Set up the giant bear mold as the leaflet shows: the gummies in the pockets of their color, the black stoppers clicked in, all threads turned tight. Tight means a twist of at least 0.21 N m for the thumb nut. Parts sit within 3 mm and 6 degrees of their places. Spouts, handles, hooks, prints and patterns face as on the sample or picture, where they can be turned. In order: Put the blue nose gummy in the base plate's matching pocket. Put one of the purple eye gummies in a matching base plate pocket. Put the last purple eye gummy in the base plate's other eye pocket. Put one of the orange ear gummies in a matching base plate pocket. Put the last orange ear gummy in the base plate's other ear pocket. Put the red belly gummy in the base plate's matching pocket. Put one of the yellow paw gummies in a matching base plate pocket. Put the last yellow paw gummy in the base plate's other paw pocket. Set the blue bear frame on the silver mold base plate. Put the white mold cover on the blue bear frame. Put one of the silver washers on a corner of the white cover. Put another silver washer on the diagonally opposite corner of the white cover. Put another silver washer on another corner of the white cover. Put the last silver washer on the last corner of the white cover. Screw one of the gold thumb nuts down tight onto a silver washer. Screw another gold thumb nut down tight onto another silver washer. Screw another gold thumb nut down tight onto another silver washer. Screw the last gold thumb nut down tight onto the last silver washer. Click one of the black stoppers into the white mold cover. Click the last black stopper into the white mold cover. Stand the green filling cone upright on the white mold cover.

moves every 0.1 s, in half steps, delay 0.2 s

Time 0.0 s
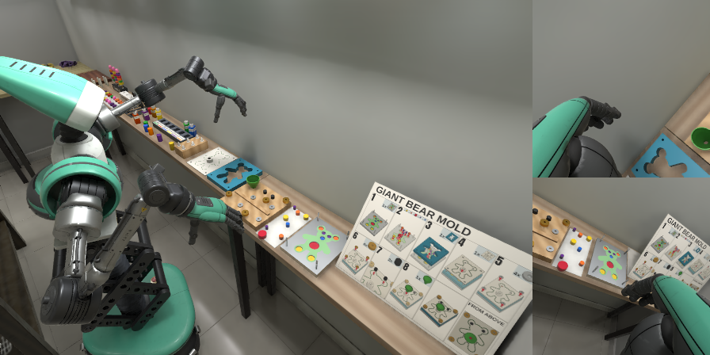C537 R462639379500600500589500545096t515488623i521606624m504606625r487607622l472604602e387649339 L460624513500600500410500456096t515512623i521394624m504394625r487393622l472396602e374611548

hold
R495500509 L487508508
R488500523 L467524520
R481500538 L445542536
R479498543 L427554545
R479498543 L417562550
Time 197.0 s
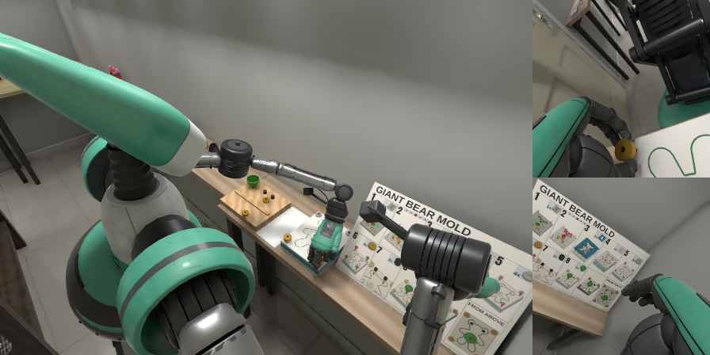C537 R561611315500600500583500555096t515488623i521606624m504606625r487607622l472604602e512626254 L532686392500600499554500584021t516471624i524435625m507435625r490457556l478458551e472620433

L500498500501428501500t499501500i500498500m500498500
L497500503501396501500t499501500i500498500m500498500e431506597
L497500503500386500500m500498500
L496498501499390499500
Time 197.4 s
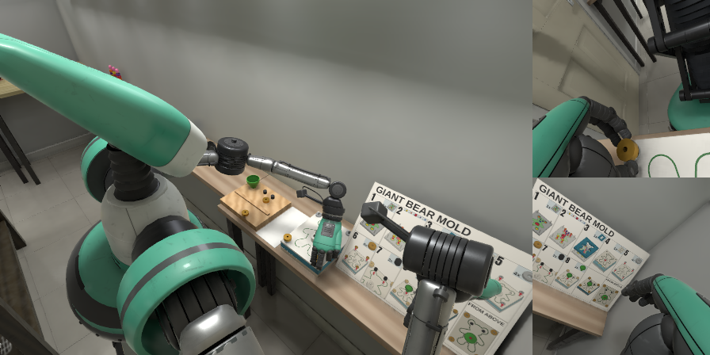C537 R561611315500600500583500555096t515488623i521606624m504606625r487607622l472604602e512626254 L533686391500600500517500598025t516474624i524433625m507433625r491458556l478458551e464621444

L497500500499398499500i500499500m500498500r500501504l500501501e443476562
L499500499500406500500r499501504l501502505
L499500499500414500500t499501500r499501507l500502504
L499500499499422499500l501502506e486474518
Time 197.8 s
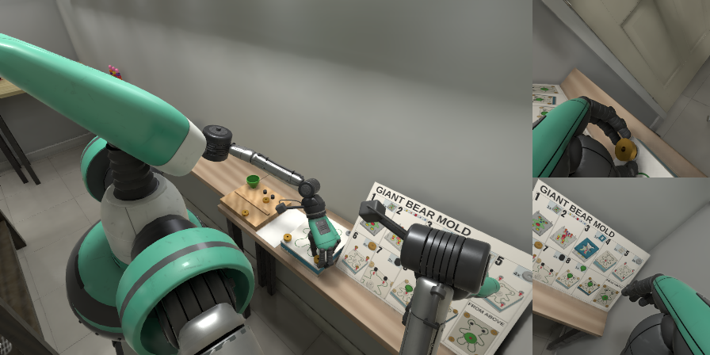C537 R561611315500600500583500555096t515488623i521606624m504606625r487607622l472604602e512626254 L532686392500600501448499585027t516474624i524432625m507431625r491459559l478459552e453617457

L497500500499424499500r500500504
L499500499499420501500r500500502l501500504
L500498500500416500500r500500502l500500502
L501498499500408500500
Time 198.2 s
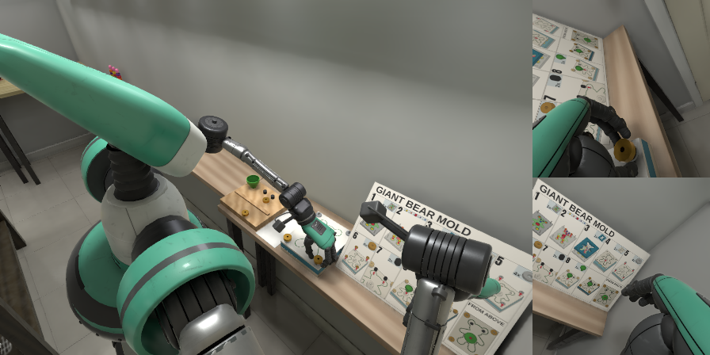C537 R561611315500600500583500555096t515488623i521606624m504606625r487607622l472604602e512626254 L531686391499600500411499546028t515475624i524432625m507431625r490460564l479461558e451614459

L501500499501396499500
L503500500501386499500r500500501e540548448
L503498500501382499500
L503498500501382501500e557540420
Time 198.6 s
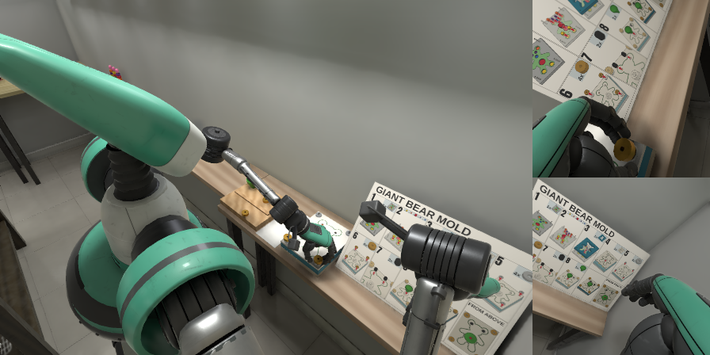C537 R561611315500600500583500555096t515488623i521606624m504606625r487607622l472604602e512626254 L532686391500600499405500469028t515475624i524432625m507431625r490460566l478461559e454624453

L501500499501382501500
L499500499501388501500t500496500i500504500m500505500
L496500498501400501500e539528414
L497502500503424503500t500496500i500504500m500505500
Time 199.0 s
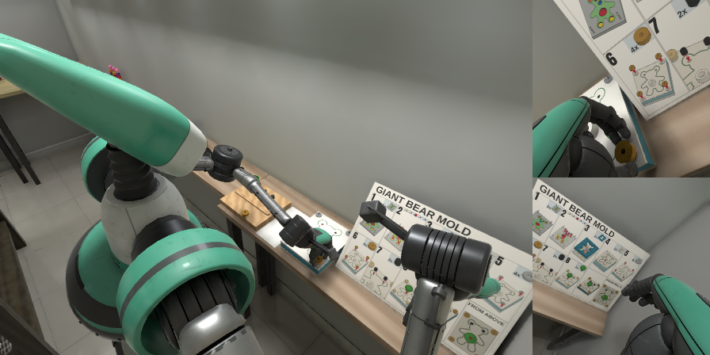C537 R561611315500600500583500555096t515488623i521606624m504606625r487607622l472604602e512626254 L532686391501600498447499415027t515474624i524432625m507432625r490460566l478461559e464632437

L499500499503454503500t500499500i499499500m499500500e521500460
L499500499501500501500t501495499i499501500m499503499r500500498l501500499e510482502
L499500501500558500500t501491498i499503499m499505498r500500497l501500497e491466550
L499500501499598501500t501491498
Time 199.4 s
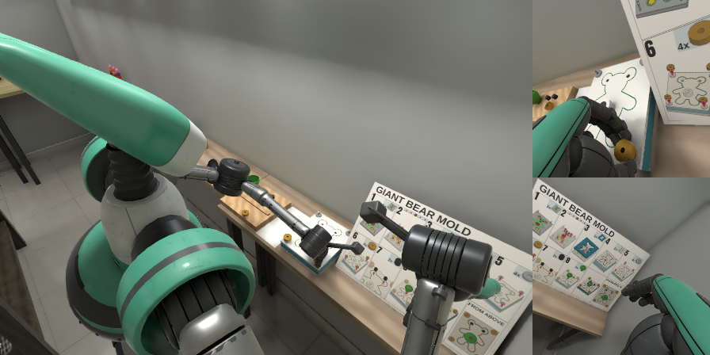C537 R561611315500600500583500555096t515488623i521606624m504606625r487607622l472604602e512626254 L532686391501600499477500403022t515471624i523434625m506433626r490460566l479461559e469632429

L497500503499614501500t500490497i500505499m500506498r500500497
L497500503500616500500r500500497l501499497
L497500503500618500500
L499500501500618500500t498490497r500500497
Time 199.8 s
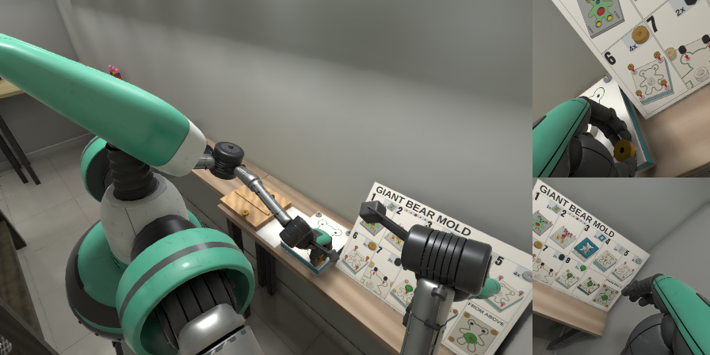C537 R561611315500600500583500555096t515488623i521606624m504606625r487607622l472604602e512626254 L532686391500600499418499442019t517470624i524436625m506435625r490460562l479461556e461626446

L500500503500618500500r500499497l500500498e451456560
L500500503500610500500
L500500503499598501500
L500500503497586500500t498491498r500499498l500499499
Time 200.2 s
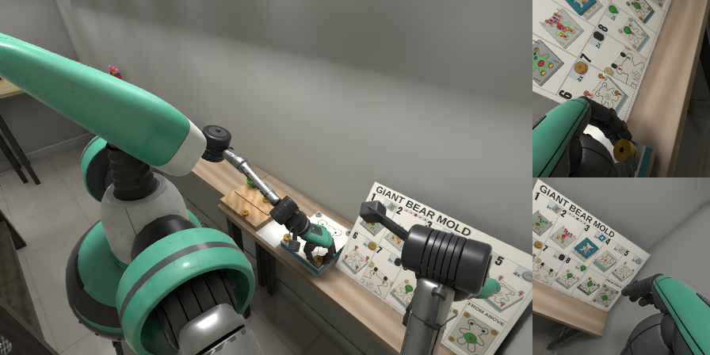C537 R561611315500600500583500555096t515488623i521606624m504606625r487607622l472604602e512626254 L531686391499600500402499518019t516470624i524436625m506435625r490459559l479460553e452617457

L503498503497580500500
L503498503499576499500
L504498502499574499500r499499499l500499499
L504498502499576499500e510552481
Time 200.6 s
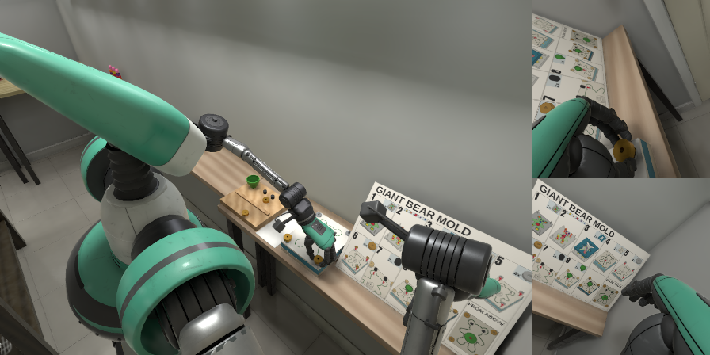C537 R561611315500600500583500555096t515488623i521606624m504606625r487607622l472604602e512626254 L531686391499600500427499568019t516470624i524436625m506435625r490458557l479459552e452612459

L504500502499590501500
L504500502499602501500
L504498499499610501500
L504498499499612499500
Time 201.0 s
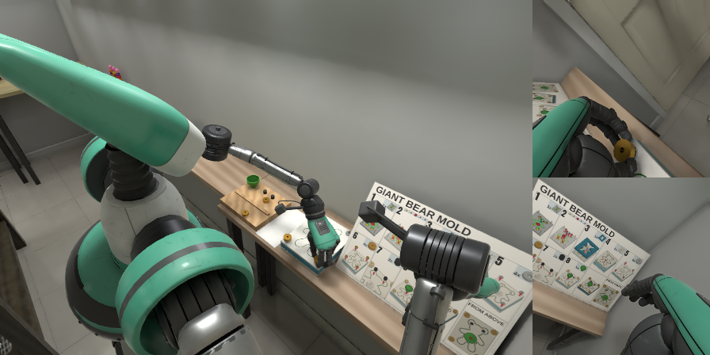C537 R560611315500600500583500555096t515488623i521606624m504606625r487607622l472604602e512626254 L532686392500600501478499598019t516470624i524436625m506435625r490458556l478458551e457621452

L503498497497602500500
L503498497499580501500
L503498497500546500500
L502498496500518500500t497490497r500499499
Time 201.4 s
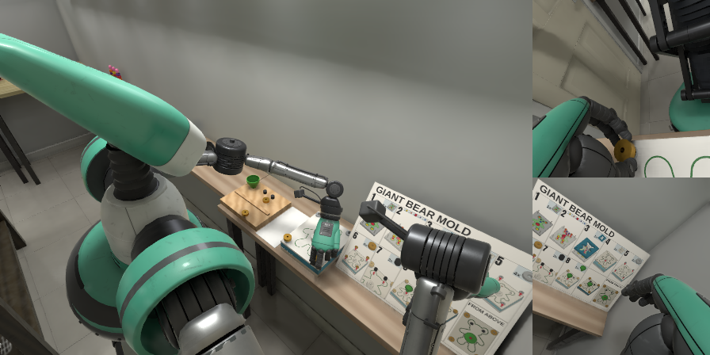C537 R561611315500600500583500555096t515488623i521606624m504606625r487607622l472604602e512626254 L532686392500600500545500590019t516470624i524436625m506435625r490458556l478458551e469622437

hold
hold
L503498497500502500500
L503498497500504500500t498495499i500502500m500502500
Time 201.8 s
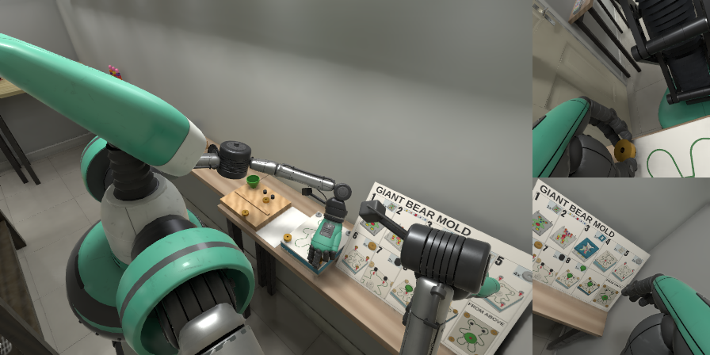C537 R561611315500600500583500555096t515488623i521606624m504606625r487607622l472604602e512626254 L532686392500600500552500586019t516470624i524436625m506435625r490457556l478458551e471622434

L503498497500500500500t500501500i500499500m500501500
L503498497500462500500m500499500e475500538
L501500499500416500500t500502500i500498500m500498500
L499500501499390499500t499502500i500498500m500497500e425504599
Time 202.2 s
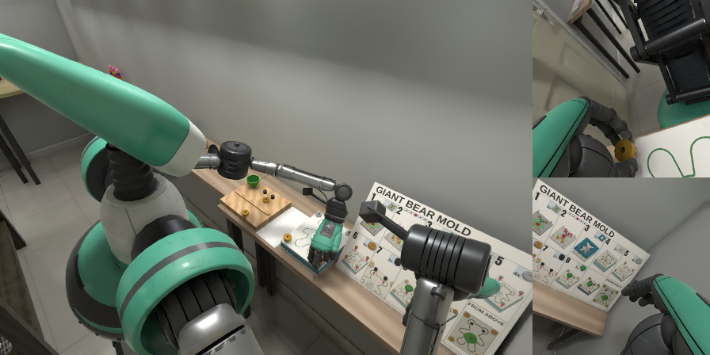C537 R561611315500600500583500555096t515488623i521606624m504606625r487607622l472604602e512626254 L532686391500600500545499589022t517472624i524435625m506434626r490457556l478458551e470622436

L499498501499386499500t500502500i500498500
L497498500499392499500
L499498499499400499500t500501500r500501501l500500501e450472555
L500500497499408499500i499499500r500502504l500501504
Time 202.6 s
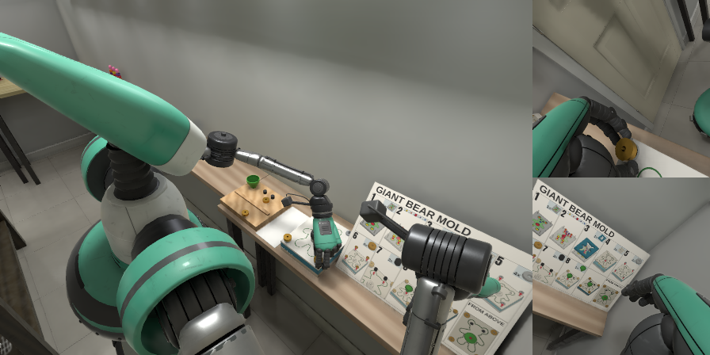C537 R561611315500600500583500555096t515488623i521606624m504606625r487607622l472604602e512626254 L532686392500600501471499596027t516474624i524432625m506432626r490457556l478458551e456621453

L500500497499416499500t499501500l500501503e477472526
L499500499497422500500r500501507l501502505
L497500500499420501500l500500503
L499500501500412500500l500500503
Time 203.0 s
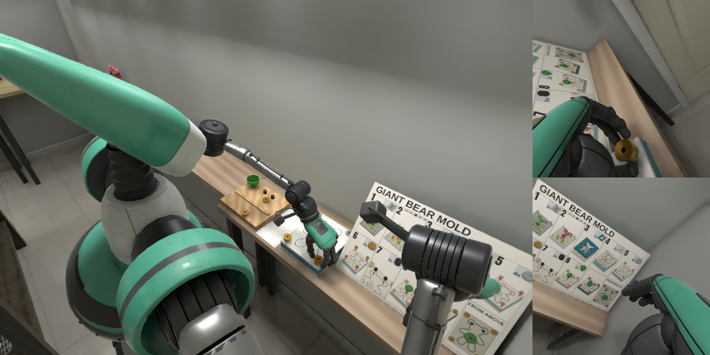C537 R561611315500600500583500555096t515488623i521606624m504606625r487607622l472604602e512626254 L532686391500600500422500563028t516475624i523431625m506432626r490459560l478460555e450616459

L501498499501406499500r500500502l500500502
L503498497501396499500r500500502
L503498500501388499500
L501500499501384499500l501500501e549544438
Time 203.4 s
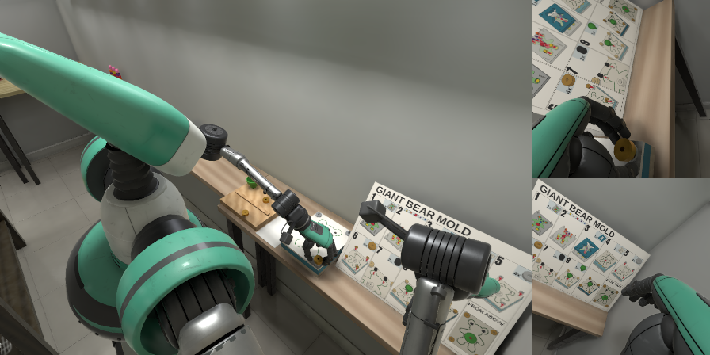C537 R561611315500600500583500555096t515488623i521606624m504606625r487607622l472604602e512626254 L532686391499600499400499504028t515475624i523431625m506431626r490459565l478460558e451623456

L501500499500382500500
L501500499501382501500
L500500500501384501500t500497500i500503500m500504500l500501501e552536405
L497500500503396503500t500495500i500505500m500505500
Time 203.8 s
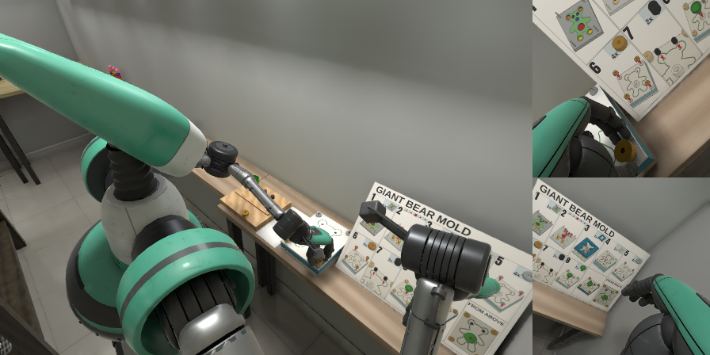C537 R561611315500600500583500555096t515488623i521606624m504606625r487607622l472604602e512626254 L532686391501600498428499431028t515475624i523431625m506431626r490459566l479460559e461632442

L497500500503414503500t500499500i500501500m500501500
L496500498501446501500t500495499i500502499m500503499r500500499l501500499e521508452
L499500499501480501500t501491498i500503499m500505498r500500497l501500497e514488485
L500500500500536500500t501489497i499506498m500507497e498470534
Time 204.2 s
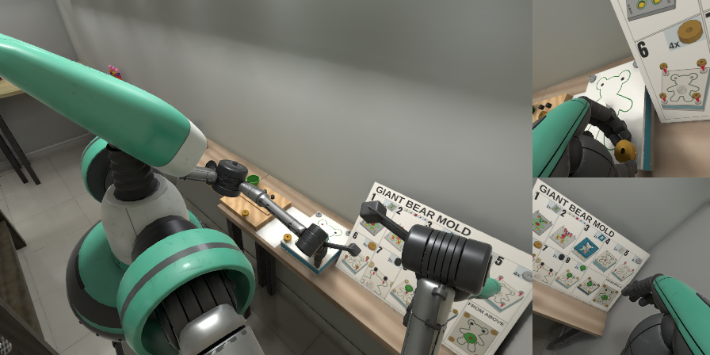C537 R561611315500600500583500555096t515488623i521606624m504606625r487607622l472604602e512626254 L532686391501600499480499402022t515472624i524434625m506434626r490459565l479461559e467636428

L500500500499584501500t501492498i499504499m500505498r500500497l501500497
L499500501499610501500r500500497l501499497
L499500501500616500500t500494499
L499500501500616500500t499493498r500500497l500500498
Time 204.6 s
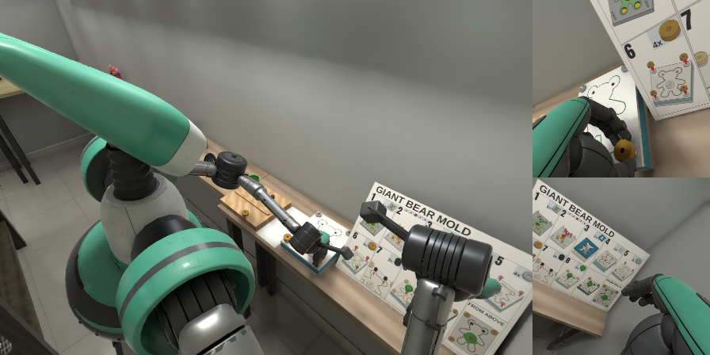C537 R561611315500600500583500555096t515488623i521606624m504606625r487607622l472604602e512626254 L532686391500600499438499421020t516471624i523435625m506435625r490459562l479461556e464630439

L499500501500616500500t499491498r500500497l500500498
L499500501500616500500t499490497i500504499m500505498l500500498e449458566
L499500501500614500500t499490497r500499497l500499498
L499500501499604501500
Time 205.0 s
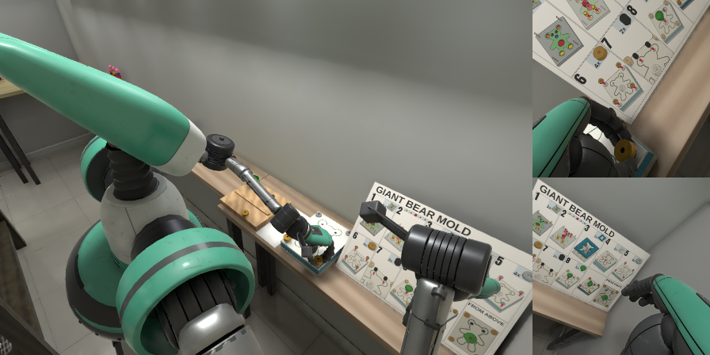C537 R561611315500600500583500555096t515488623i521606624m504606625r487607622l472604602e512626254 L532686391500600500400500500020t516470624i524435625m506435625r490460559l479460553e453623455

L501500501499592501500m500506498l500499499
L501500501497584500500i499505499r500499499l500499499
L501498501497578500500
L504498502499574499500
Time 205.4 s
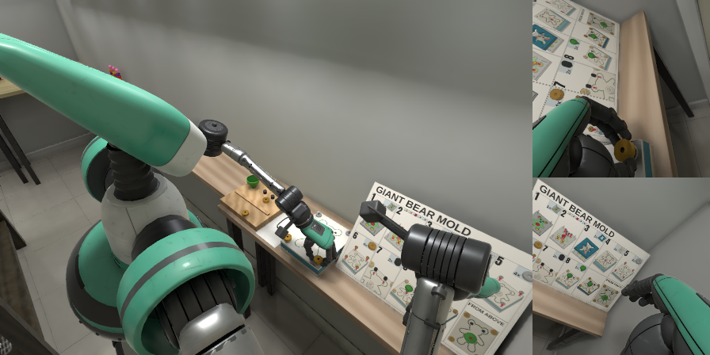C537 R561611315500600500583500555096t515488623i521606624m504606625r487607622l472604602e512626254 L532686391499600500416499554020t516470624i524436625m506435625r490459557l478459551e451615459

L504498502500578500500r499499499l500499500
L503498500500588500500e520558466
L503500500500600500500
L503500500499610501500
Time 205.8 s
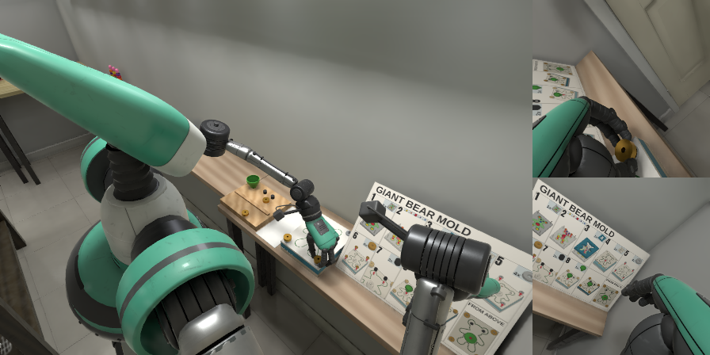C537 R561611315500600500583500555096t515488623i521606624m504606625r487607622l472604602e512626254 L532686392500600501457500590020t517471624i524436625m506436625r490458556l478458551e454619456

L501498499500614500500
L501498499500604500500t497490498m500504499
L501498499501588501500
L501498499501556501500
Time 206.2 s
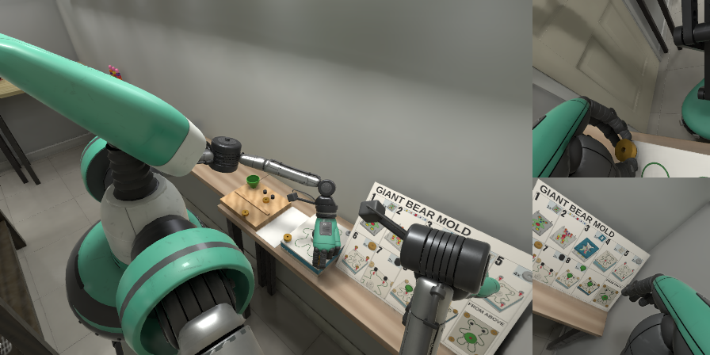C537 R561611315500600500583500555096t515488623i521606624m504606625r487607622l472604602e512626254 L532686392501600499536500593020t517470624i524435625m506435625r490457556l478458551e466624441

L500498497501526501500
hold
Lt496490497
hold
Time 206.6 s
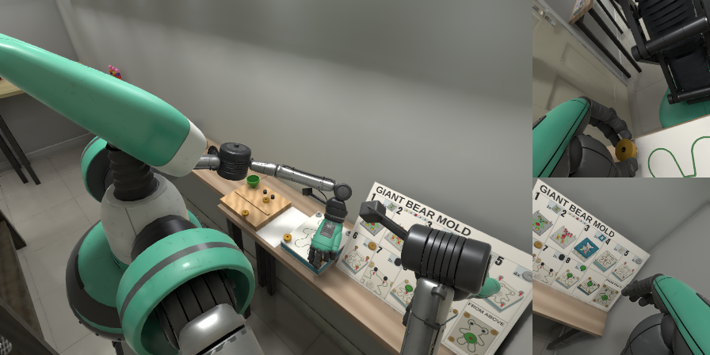C537 R561611315500600500583500555096t515488623i521606624m504606625r487607622l472604602e512626254 L532686392501600499552500585020t517470624i524435625m506435626r490457556l478458551e471623434

Lt498495498i499503499m500503499
L500500497501506501500t500499500i500501500m500501500
L501500499500486500500t500501500i500499500m500499500e495496512
L501500499501442499500t500501500i500498500m500498500
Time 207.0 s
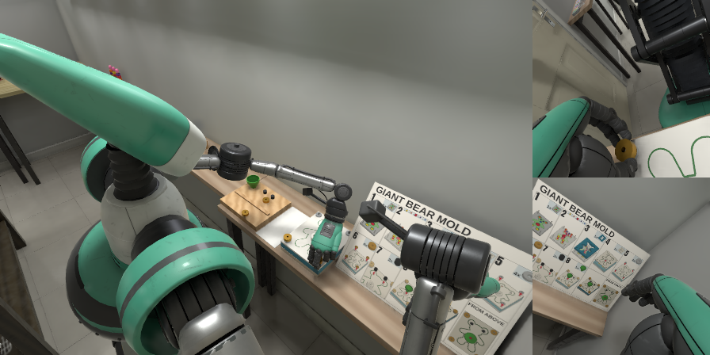C537 R561611315500600500583500555096t515488623i521606624m504606625r487607622l472604602e512626254 L532686392500600499553500585021t517471624i524435625m506435626r490457556l478458551e471623433

L499500501501402501500t500501500i500498500m500497500
L497500503500386500500t500502500i500498500m500496500e424506595
L496500501500388500500
L494498500499396499500
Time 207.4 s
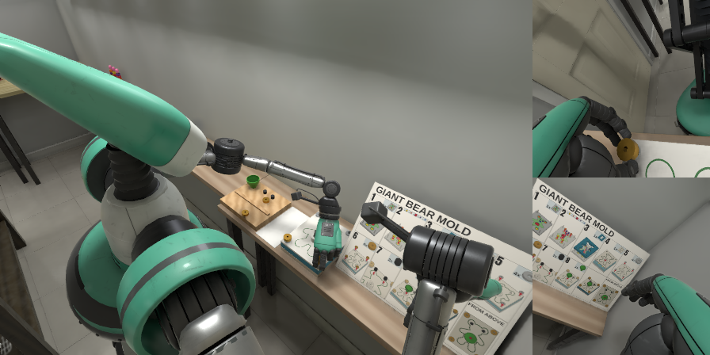C537 R561611315500600500583500555096t515488623i521606624m504606625r487607622l472604602e512626254 L533686392500600501491499600027t517474625i524432625m506432626r490457556l478458551e461624447

L496500498499404499500t500501500r500501501l500501501e456472550
L499500499499410499500t499501500r501503503l500500503
L499498499499414501500r500502506l500501504e479484521
L499498499499416501500m500501500r500501504l501502506
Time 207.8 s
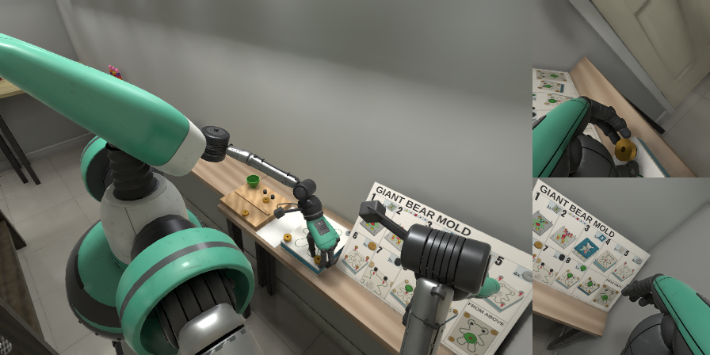C537 R561611315500600500583500555096t515488623i521606624m504606625r487607622l472604602e512626254 L532686392500600500432500573029t516475624i524432625m506430626r490459558l478458553e451618458

L499500499500414500500t499500500r500500503l501501503
L501500499500408497500r500500502
L501498499500400497500r500500502l500500502
L501498499500392500500r500500502
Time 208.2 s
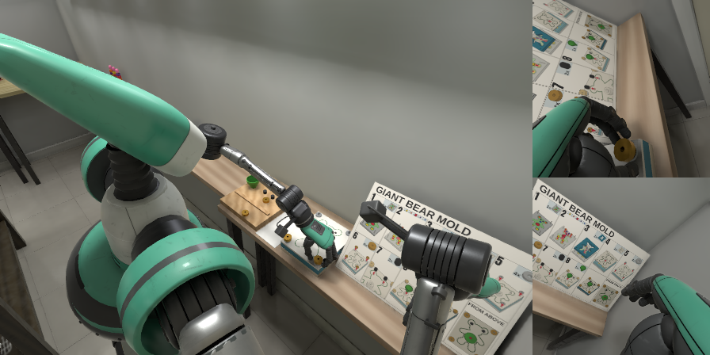C537 R561611315500600500583500555096t515488623i521606624m504606625r487607622l472604602e512626254 L532686391499600499404500529028t515475624i524432625m506431626r490460562l478460557e449622458

L503500500500386500500r500500502e544544442
L503500500501382501500r500500502
L501500499503382500500r500500502l501501501
L499500499501382501500t500499500i500501500m500501500e555536405
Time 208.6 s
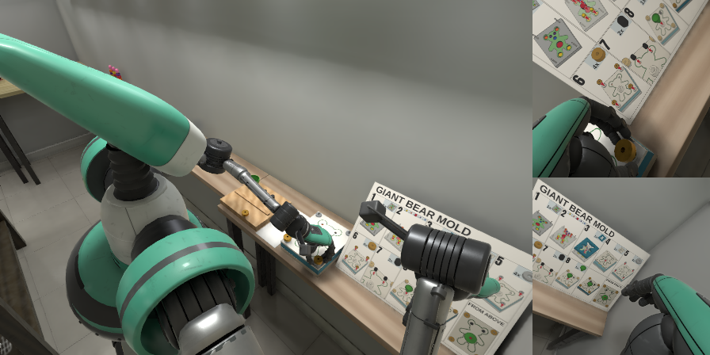C537 R561611315500600500583500555096t515488623i521606624m504606625r487607622l472604602e512626254 L532686391500600498411499455028t515475624i524432625m506431626r490460564l478460559e456631448

L499500499501392501500t500497500i500503500m500503500
L499500499503408503500t500495499i499503500m500503499
L497502500503434503500t500497500m500503500
L497500500501464501500m500502499e516498470
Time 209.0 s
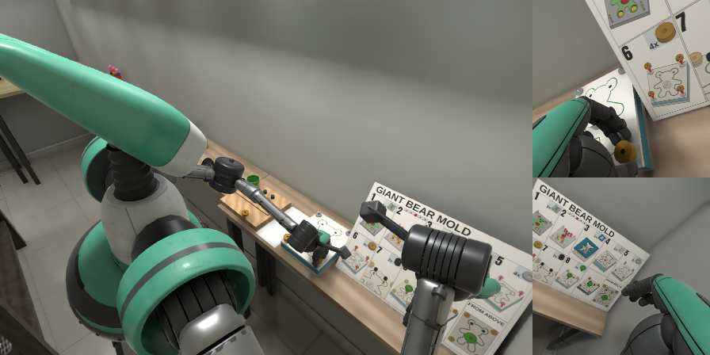C537 R561611315500600500583500555096t515488623i521606624m504606625r487607622l472604602e512626254 L533686391501600499465499406024t515473624i524434625m506433626r490460566l479461560e465638431

L499500501500514500500t501494499i500503499m500504499r500500499l500500499e506474519
L499500501500568500500t501490497i500505498m500505498r500500497l500500497
L499500501501604501500t501489497l501500497e469462589
L499500501501614501500t501489497i499506499m500505498r500500497
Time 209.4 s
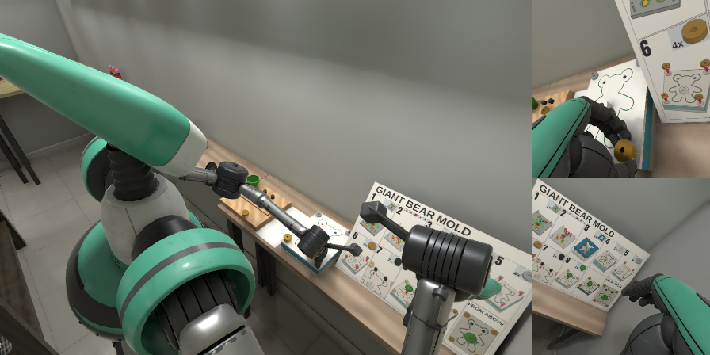C537 R561611315500600500583500555096t515488623i521606624m504606625r487607622l472604602e512626254 L532686391501600499460499408021t515471624i524435625m506435625r490460565l479461559e465635433

L499500501499616501500r500500497l501499497
L501498501499616501500
L500500500499618501500t500489497r500500497
L499500501500618500500r500499497l500500498
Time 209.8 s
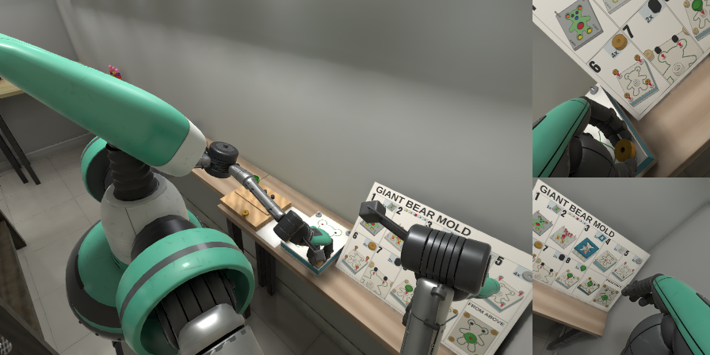C537 R561611315500600500583500555096t515488623i521606624m504606625r487607622l472604602e512626254 L532686391499600499407499464020t516471624i523435625m506436625r490460561l479460555e456628450

L499500501499610499500e471454542
L500500500497596500500r500499498l500500498
L501500501499586501500
L501498501499582501500
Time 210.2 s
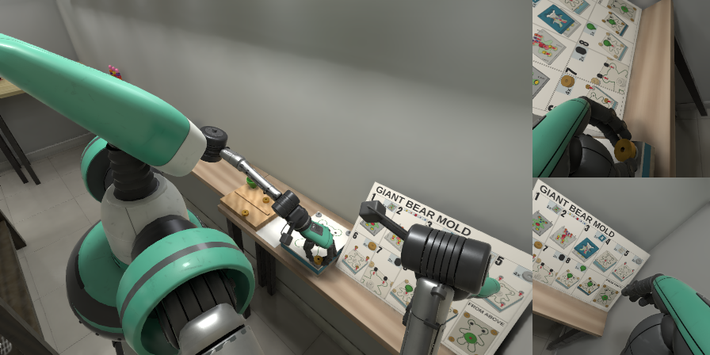C537 R561611315500600500583500555096t515488623i521606624m504606625r487607622l472604602e512626254 L532686391499600500411499545020t516471624i523435625m506436625r490459558l479460553e450619459

L503498500499578499500t499490497r500499499l500499499
L503498500499578499500
L503500500500586500500
L503498500500594500500m500503499r499499499l500499499
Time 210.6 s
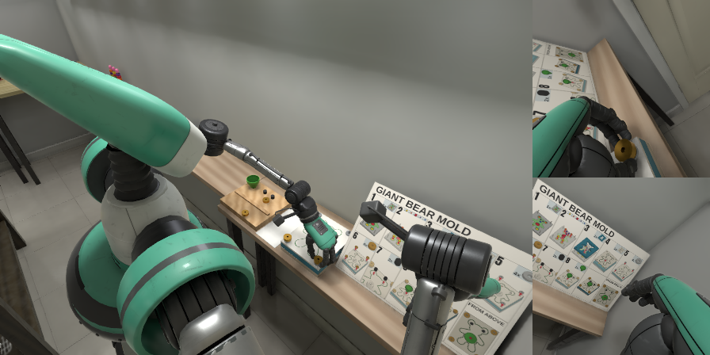C537 R561611315500600500583500555096t515488623i521606624m504606625r487607622l472604602e512626254 L532686392500600500447500585020t516471624i523435625m506436625r490458557l478459552e452617458

L503498500499604501500
L503500500499610501500e570510422
L501498499500606500500
L501498499500590500500
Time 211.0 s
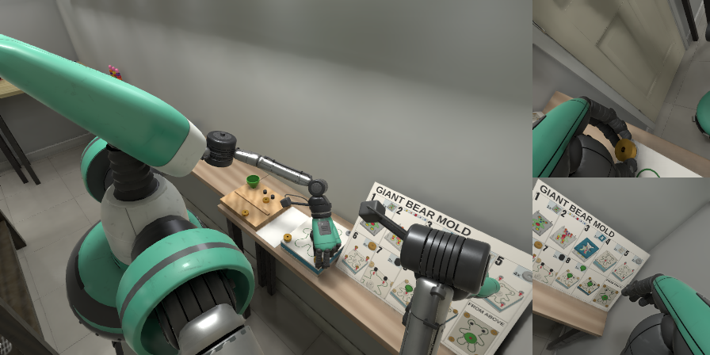C537 R561611315500600500583500555096t515488623i521606624m504606625r487607622l472604602e512626254 L532687392500600500507500600020t516471624i524435625m506436625r490458556l478458551e462622447

L500498497501564501500
L500498497501532501500
hold
hold
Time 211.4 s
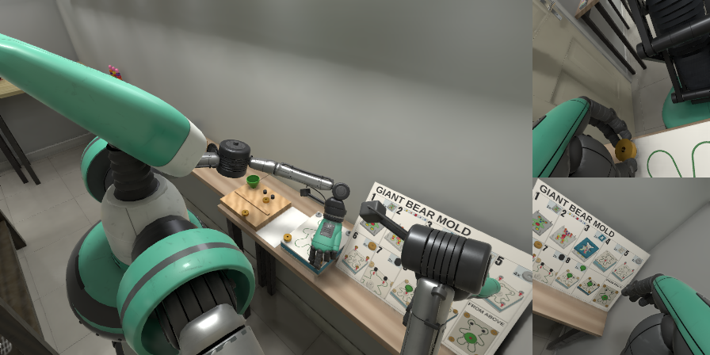C537 R561611315500600500583500555096t515488623i521606624m504606625r487607622l472604602e512626254 L532686392500600499550501586020t516471624i524435626m506436625r490458556l478458551e471622435

L499498499503504500500t498492498i500505498r500499500
L500498497503500500500t499497500i500502500m500501500r500499500
L501500499501462501500t500501500i500499500m500499500r500501500e475502535
L500500500500416500500t500501500i499498500m500498500r500501500
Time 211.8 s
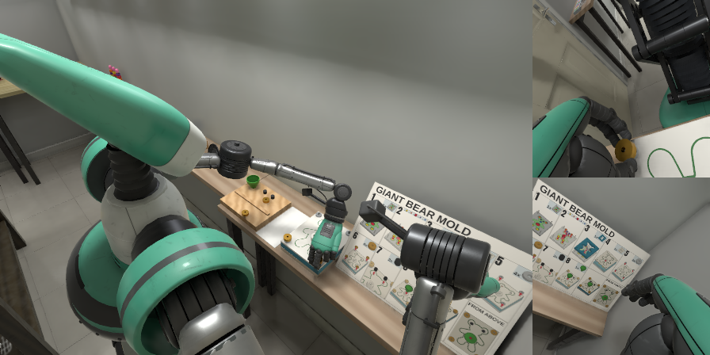C537 R561611315500600500583500555096t515488623i521606624m504606625r487607622l472604602e512626254 L533686391501600500550500587021t516472624i524435626m506436625r490457556l478458551e471621434

L497500503500390500500t500501500i499498500m500497500e425502599
L494498502499386499500t501501500i500498500m500497500
L496498501499394499500i500498500
L499500499499402499500e455468551
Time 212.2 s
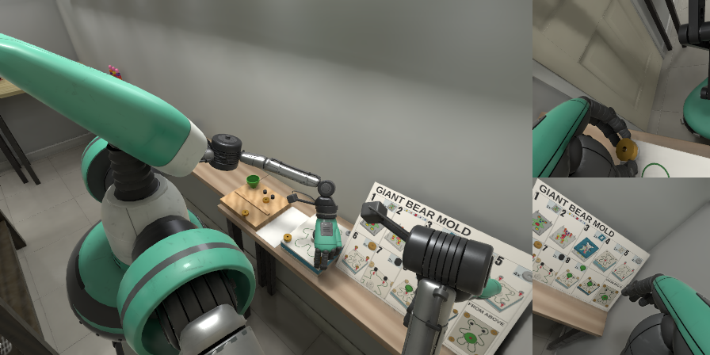C537 R561611315500600500583500555096t515488623i521606624m504606625r487607622l472604602e512626254 L532686392500600501488499599025t516473624i523432626m506433625r490458556l478458551e459622450

L500500497500410500500t500501500m500499500r500502502l500501501
L499498499500418500500r500501506l501502505e480468523
L497500497497422500500t499501500r500501506
L497500500497420500500l500501503
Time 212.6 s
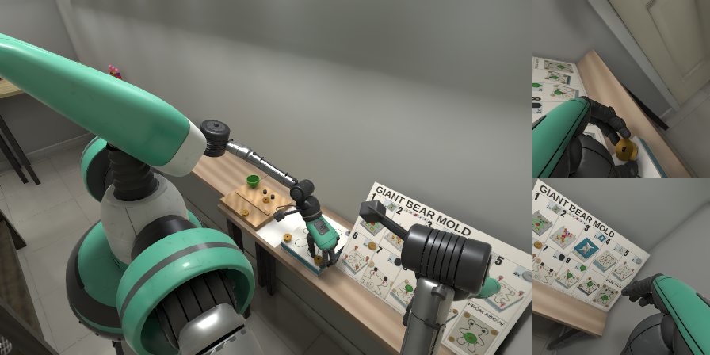C537 R561611315500600500583500555096t515488623i521606624m504606625r487607622l472604602e512626254 L532686392500600501431499573027t516474624i523431625m506432625r490460558l478459552e452615458

L499500499500414500500t499501500r500500502l500500502
L500500500501406499500r500500502l500500502
L503498497501398499500r500500502
L503498500501388499500r500500502l500500502
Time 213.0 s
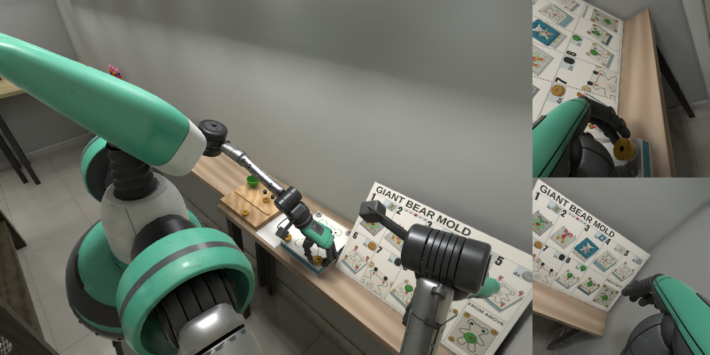C537 R561611315500600500583500555096t515488623i521606624m504606625r487607622l472604602e512626254 L531687391499600499403499523028t515475624i523431625m506432625r490460563l478460556e450619458

L501498499500384500500r500500502e549544438
L501500501500382500500r500500502l500500502
L501500499503382500500l501500501
L499500499501384501500t500498500i500503500m501501500l501501501e552536405
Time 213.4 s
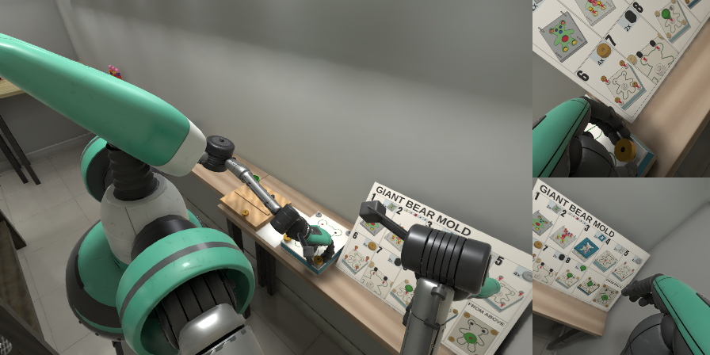C537 R561611315500600500583500555096t515488623i521606624m504606625r487607622l472604602e512626254 L532686391500600498415499448028t515475624i523431625m506432625r490460565l478460558e458628447

L499500499503404503500t500495500i500505500m501504500
L497500500503428503500i500505500
L497500500501456501500t500499500i500501500m500499500
Lt501496499i500502499m499501499r500500499l500500499
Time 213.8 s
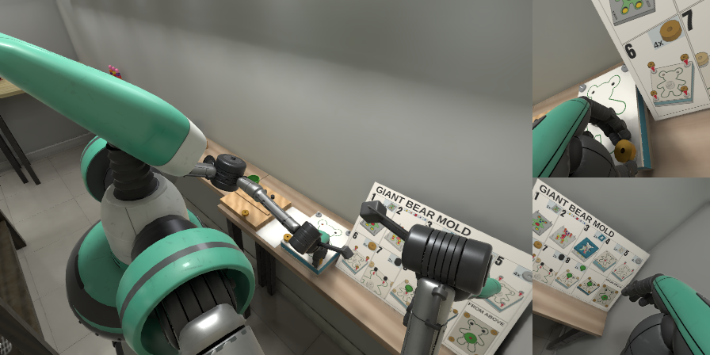C537 R561611315500600500583500555096t515488623i521606624m504606625r487607622l472604602e512626254 L532686391501600499466499406023t515472624i523435626m507434625r490460566l479461559e466635431

L500500500501532501500t501492498i499504499m499503499r500500497l500500498
L500500500501580501500t501493498i500503499m500503499l501500497e476474567
L499500501500608500500t501496499m500501500r500500497
L497500503499616501500t501495499i500503499m500501500r500500497l501499497
